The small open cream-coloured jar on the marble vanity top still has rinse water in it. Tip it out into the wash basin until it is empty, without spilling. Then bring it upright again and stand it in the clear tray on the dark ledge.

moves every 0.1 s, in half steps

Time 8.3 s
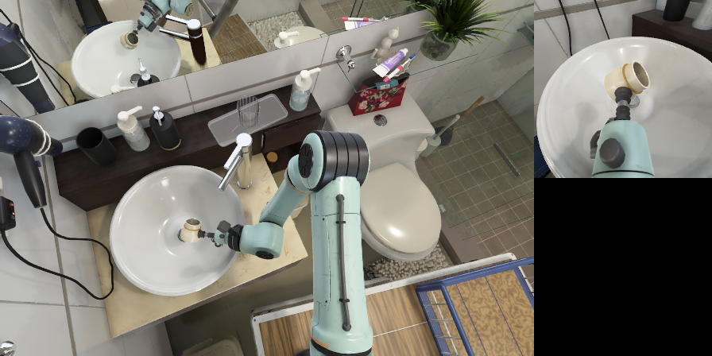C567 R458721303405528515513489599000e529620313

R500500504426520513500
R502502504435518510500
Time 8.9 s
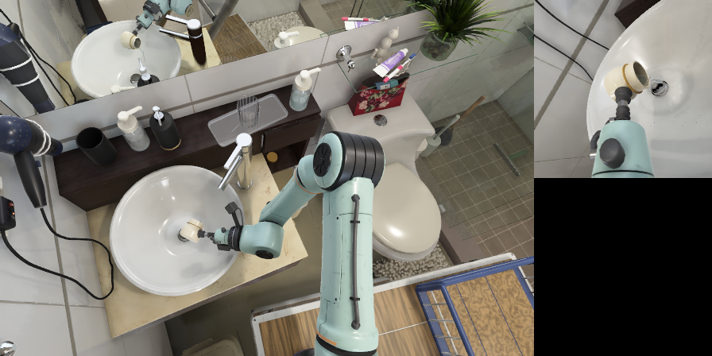C567 R458721303405528515528553580000e536623313

R502502502453514507500
R502502502451514507500e522512502
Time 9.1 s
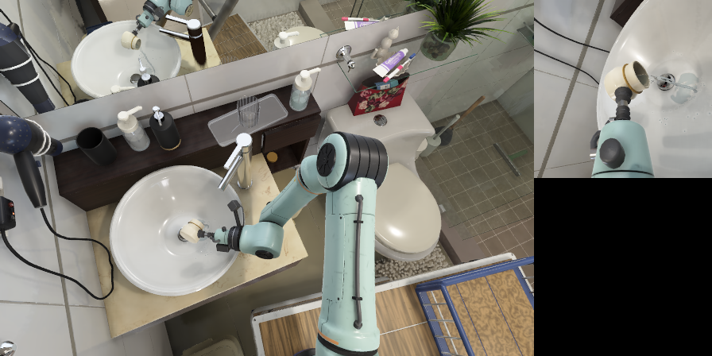C567 R458721303405528515531567567000e538623314

R502502502449514509500
R502500502449514509500
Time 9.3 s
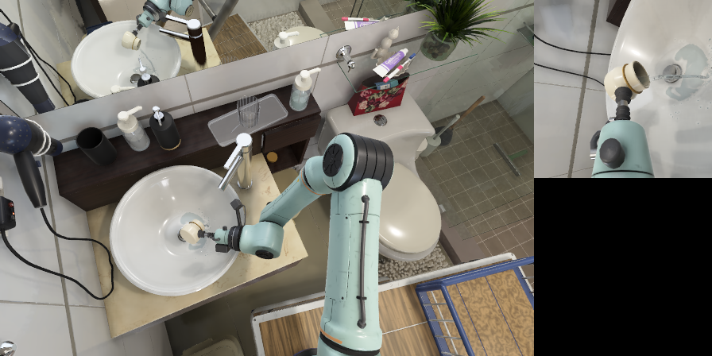C567 R458721303405527515531577555000e541625314

R502500502449514507500
R502502502453514507500
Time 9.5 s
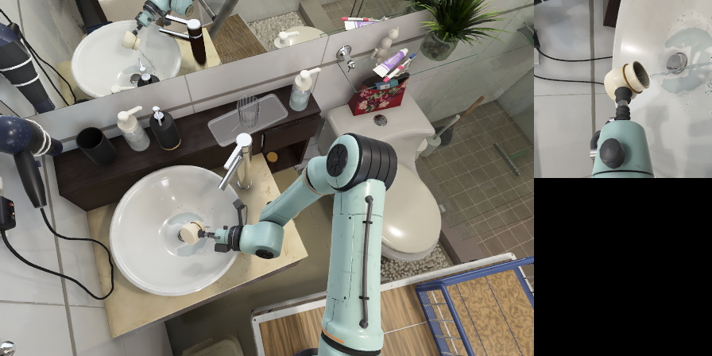C567 R458721303405528515531589533000e543625314

R502502502457514508500
R502502504463512506500
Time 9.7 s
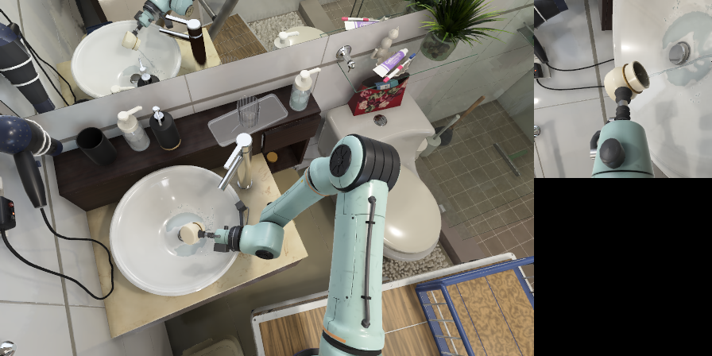C567 R458721303405527516530594517000e544626314

R502502504469508505500
R502500502478506504500
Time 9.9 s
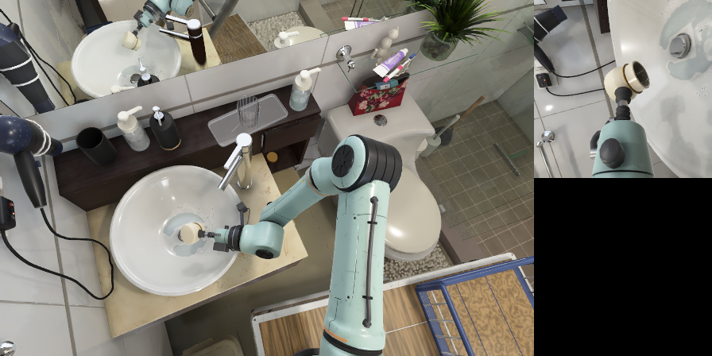C567 R458721303405527515529596506000e545627314

R502500502488504501500
hold
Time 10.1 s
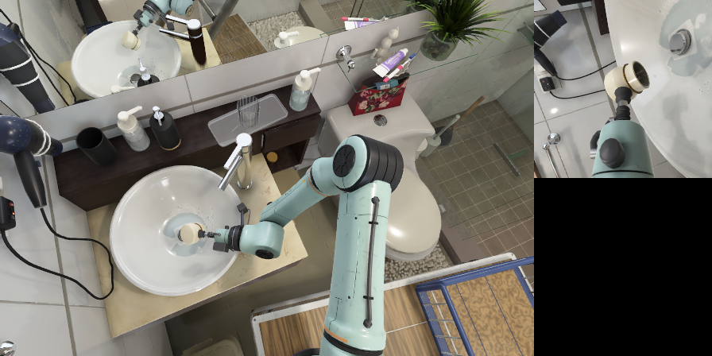C567 R458721303405528515529596502000e546627314

hold
R502502502500500502500
